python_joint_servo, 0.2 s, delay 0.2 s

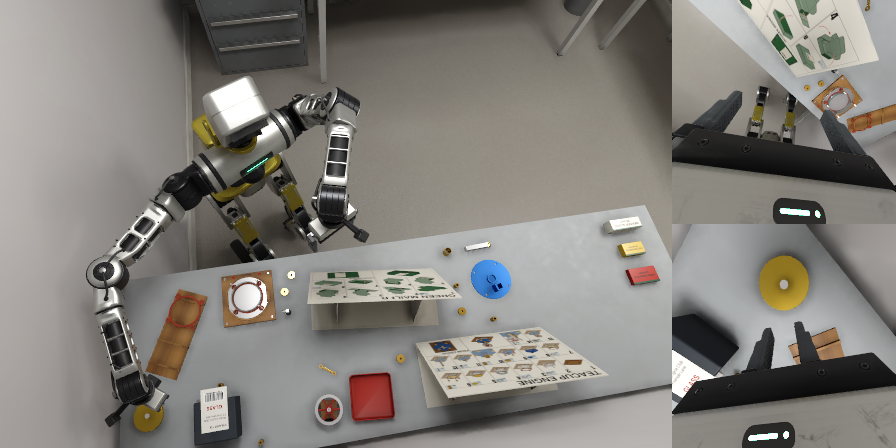R joints 111 71 -121 59 91 -79 51, 444 -632 87, 5 -21 -98, -90 -43 4, 30. L joints 142 1 -123 57 -32 99 -135, 450 19 363, 0 0 -100, 0 -100 0, 110. Torso joints 349. Base. Camera 717 -204 1329, -27 24 -93, 63 78 2
right.servo_j([1.945, 1.235, -2.118, 1.023, 1.584, -1.372, 0.896])
right.gripper.move(0.030)
left.servo_j([2.478, 0.014, -2.148, 0.997, -0.557, 1.723, -2.360])
left.gripper.move(0.110)
torso.move(0.349)
base.move(0.000, 0.000, 0.000)

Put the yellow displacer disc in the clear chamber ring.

right.servo_j([1.725, 1.122, -2.072, 0.686, 1.649, -1.169, 0.829])
